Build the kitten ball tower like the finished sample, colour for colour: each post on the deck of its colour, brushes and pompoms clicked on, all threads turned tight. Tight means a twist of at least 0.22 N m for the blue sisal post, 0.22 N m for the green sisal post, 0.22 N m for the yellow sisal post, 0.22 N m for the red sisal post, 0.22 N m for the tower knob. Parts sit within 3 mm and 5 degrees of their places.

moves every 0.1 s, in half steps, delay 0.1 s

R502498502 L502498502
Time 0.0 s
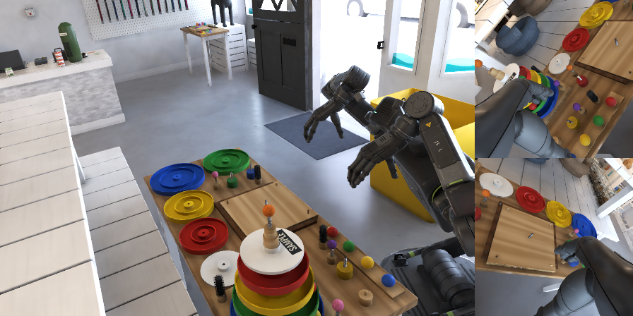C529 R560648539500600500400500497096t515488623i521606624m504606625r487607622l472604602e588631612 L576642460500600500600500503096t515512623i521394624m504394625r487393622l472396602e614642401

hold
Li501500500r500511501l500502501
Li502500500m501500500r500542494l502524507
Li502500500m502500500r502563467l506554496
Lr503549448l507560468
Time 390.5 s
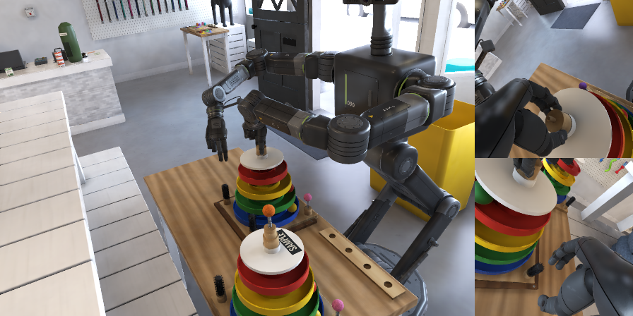C529 R468663554500600500502500400049t515515624i523579625m506579625r490541566l479539560e510601638 L503645525500600501491501400026t516474624i524433626m505435625r490458556l478458551e553605448

L506496499498550500500r500499500
L506496497498546500500
L508496497500536500500
L508496497498524500500
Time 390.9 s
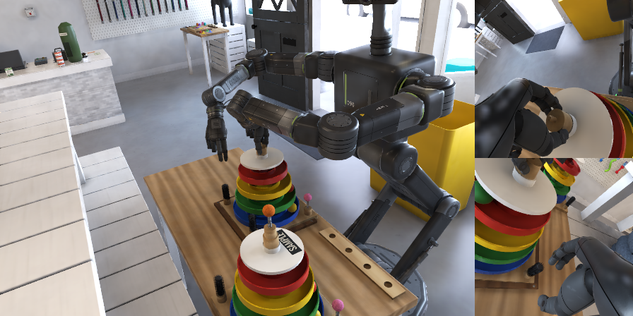C529 R468663554500600500502500400049t515515624i523579625m506579625r490541566l479539560e510601638 L503645526500600501462501408025t519475624i525433626m506435625r490457556l478458551e550605456

L508496497498520500500
L506496497498518500500t498463485m499517492e491488520
L506496497498518500500
L503496495498518500500e491482520
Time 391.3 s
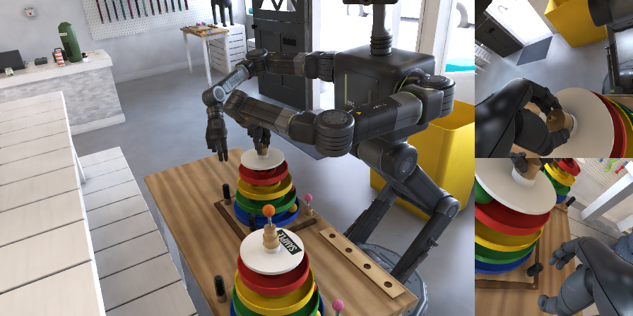C529 R468663553500600500502500400049t515515624i523579625m506579625r490541566l479539560e510601638 L503645526500600501451501413025t520475624i524433626m505436625r490457556l478458551e548604459

L503496495498518500500t496463484
L504498499500496500500
hold
hold
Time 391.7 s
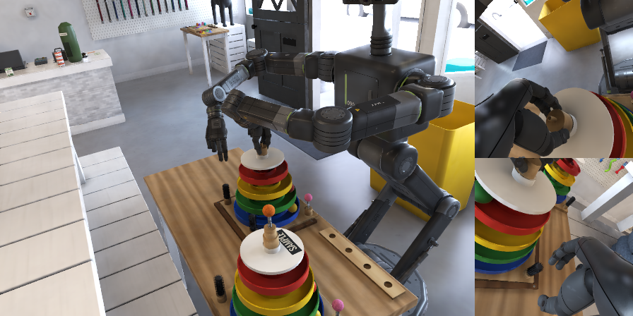C529 R468663554500600500502500400049t515515624i523579625m506579625r490541566l479539560e510601638 L503645526500600501450501414025t519475624i524433626m504436625r490457556l478458551e548603460

hold
Lt496463484
Lt496477493i498514496m501510496
L502496500498500500500t499496499i500502499m500502499
Lt500501500i500499500m500499500
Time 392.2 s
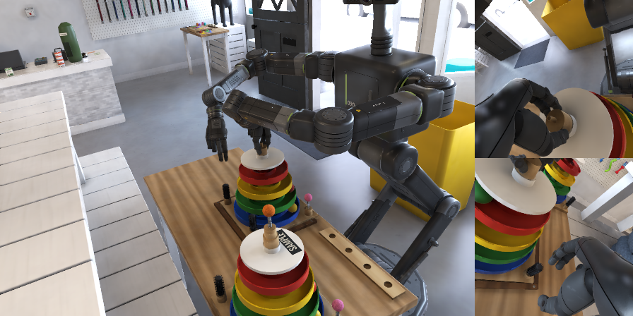C529 R468663553500600500503500400049t515515624i523579625m506579625r490541566l479539560e510601638 L503645526500600501450501413025t518475624i524433626m504436625r490457556l478458551e548603459

L504496499498500500500t500501500i500499500m500499500
Lt500501500i500498500m500498500
Lt500501500i500498500m500497500
L502492498500498500500t499505500i500494500m500491500r500501502l500501502
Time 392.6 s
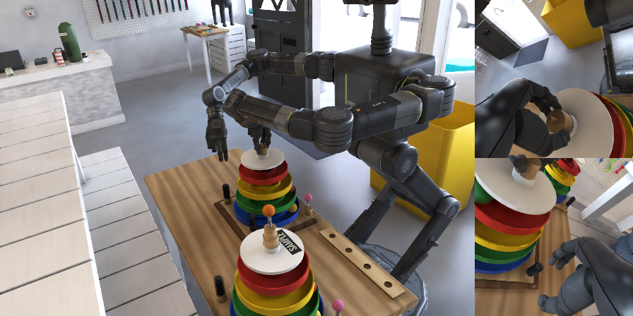C529 R468663554500600500502500400049t515515624i523579625m506579625r490541566l479539560e510601638 L503645526500600500451500413031t519478625i524431626m504434625r490457556l478458551e548603459

L502476500500496500500t497505500m501492500r500503504l500501503
L503450495500488500500t497502500m501495500r500502506l501503504
L503418485500472500500m501499500r500501503l501501505
L501416461500454502500i499500500m501500500r500500502
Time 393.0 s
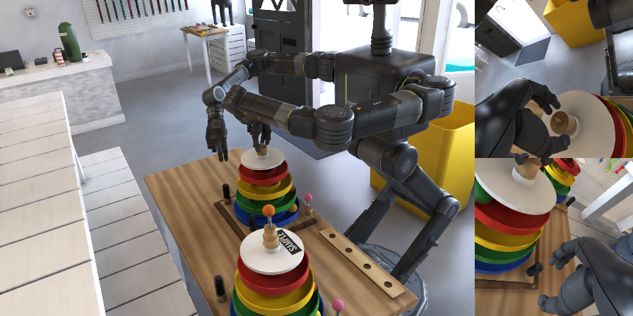C529 R468663554500600500502500400049t515515624i523579625m506579625r490541566l479539560e510601638 L503641526500600500454500411042t516482625i524425626m505426625r490460560l478460554e548601458

L500460423500440502500t499499500r500500502l500500503
L500516390500432500500
L501554382500430498500r500500502l500500502e576526395
L500570386500430500500r500500502e580526406
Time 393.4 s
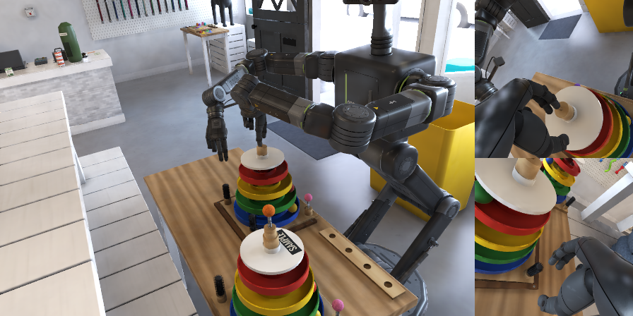C529 R468663554500600500502500400049t515515624i523579625m506579625r490541566l479539560e510601638 L503632512500600499491499400041t515481625i523425626m506426625r490460563l478461558e558597442

L501580394500430500500r500500502e583528418
L502584400500430500500e579528433
L501588404500430500500r500500501e577528443
L499594407500430502500e569526455
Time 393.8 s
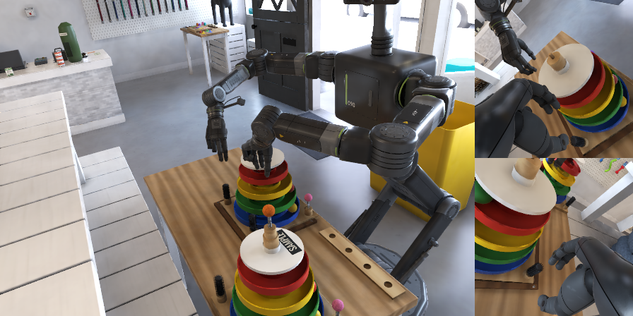C529 R468663553500600500502500400049t515515624i523579625m506579625r490541566l479539560e510601638 L502648490501600499540499408041t515481625i523425626m506426625r490460565l478461559e574603425

L501604416500430500500
L502608431500430500500
L501614451500432500500
L501604469498440502500
